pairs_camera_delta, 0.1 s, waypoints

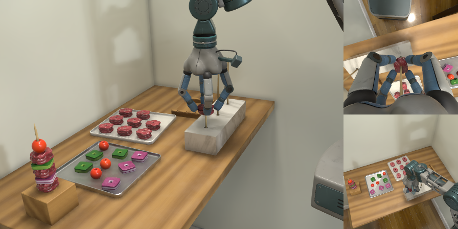R 91 -26 999, 5 91 40, -100 6 -1, 42, tips 0 -30 158, 30 0 157, 0 31 158, -29 0 158. Base. Camera 507, -5 -91 -40

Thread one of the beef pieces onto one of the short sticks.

position x=-3 y=-34 z=-15 grip=+6 thumb thumb_x=+0 thumb_y=-3 thumb_z=+0 index index_x=+3 index_y=+0 index_z=+0 middle middle_x=+0 middle_y=+3 middle_z=+0 ring ring_x=-3 ring_y=+0 ring_z=+0 | base forward=+0 left=+0 turn_left=+0.0
